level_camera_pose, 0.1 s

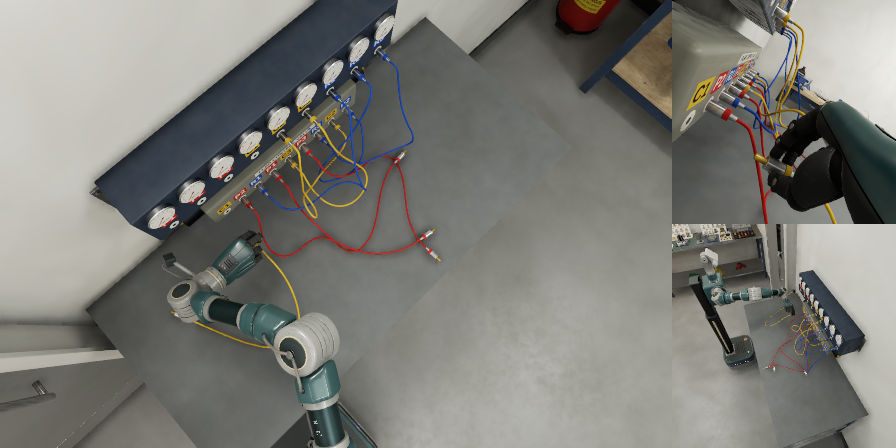R -211 1151 221, 32 83 45, 64 -54 54, 10, tips 15 33 123, 24 57 125, 6 58 124, -10 42 56, -22 42 51. Base. Camera 1322, 0 97 22, 100 0 0
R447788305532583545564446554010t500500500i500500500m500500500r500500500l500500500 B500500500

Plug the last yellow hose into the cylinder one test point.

R446788306531583546564446555000t503526489i498488495m499490495l501499500
